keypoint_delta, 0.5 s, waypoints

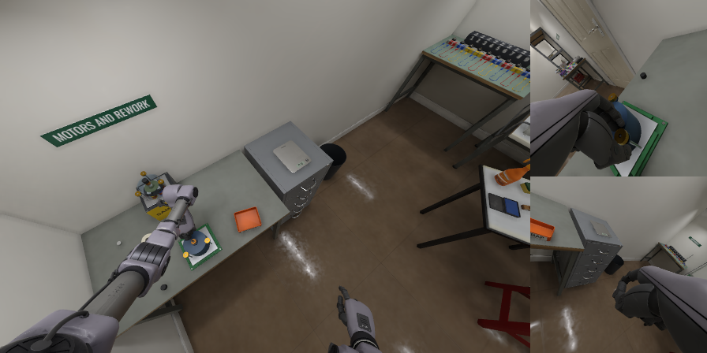R 260 772 -77, 0 100 0, 31 0 95, 0, tips 32 78 94, 26 110 121, 5 41 64, -11 37 59, -27 36 54. L -375 913 224, 0 100 0, -20 0 98, 31, tips 15 -24 124, 22 -69 125, 5 -70 125, -11 -40 66, -27 -37 60. Base. Camera 1019, 0 87 50, 100 0 0

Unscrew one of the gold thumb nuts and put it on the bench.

Rt500500500i500500500m500499500r500500500l500500500 L500500500501500486499500514t500493500i500507500m500509500r500500499l500500500 B500500500
